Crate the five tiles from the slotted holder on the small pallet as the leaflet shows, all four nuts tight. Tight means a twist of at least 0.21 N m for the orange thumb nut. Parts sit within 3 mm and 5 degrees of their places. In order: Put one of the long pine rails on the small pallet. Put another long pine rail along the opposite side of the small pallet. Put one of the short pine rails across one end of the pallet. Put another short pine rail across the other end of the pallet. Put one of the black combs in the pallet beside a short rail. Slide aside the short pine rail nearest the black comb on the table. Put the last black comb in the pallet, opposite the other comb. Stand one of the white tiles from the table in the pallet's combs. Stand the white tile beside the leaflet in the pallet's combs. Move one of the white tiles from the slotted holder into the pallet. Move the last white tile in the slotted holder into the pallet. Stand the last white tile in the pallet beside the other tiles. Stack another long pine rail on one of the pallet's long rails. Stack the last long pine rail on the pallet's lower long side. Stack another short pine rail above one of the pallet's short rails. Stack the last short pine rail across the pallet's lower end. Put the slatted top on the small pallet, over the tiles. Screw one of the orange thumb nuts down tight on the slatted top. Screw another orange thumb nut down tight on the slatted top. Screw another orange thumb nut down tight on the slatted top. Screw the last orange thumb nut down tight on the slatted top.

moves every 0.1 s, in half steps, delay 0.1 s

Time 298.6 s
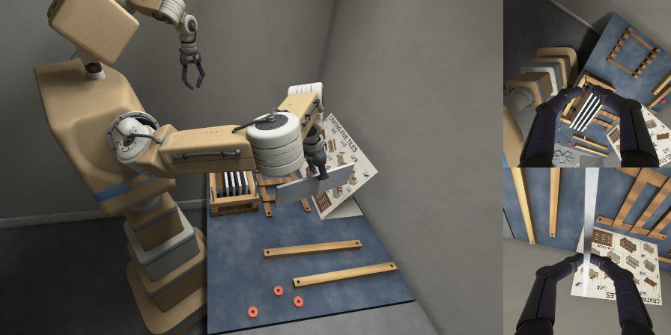C542 R558630389532594513462500592003t500489645i500509646e511557333 L441604503500600500577500564014t500516646i500485646e384525506

hold
hold
R480492508500494500500
R460490521500486500500 L494498501
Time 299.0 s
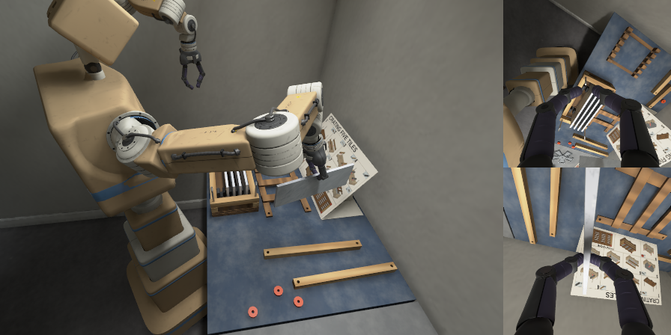C542 R558630389531594514460500592003t500489645i500509646e511557333 L441604503500600500577500564014t500516646i500485646e384525506

R438488536500476500500
R425490544500468500500
R417492548500466500500
R416494547500464500500
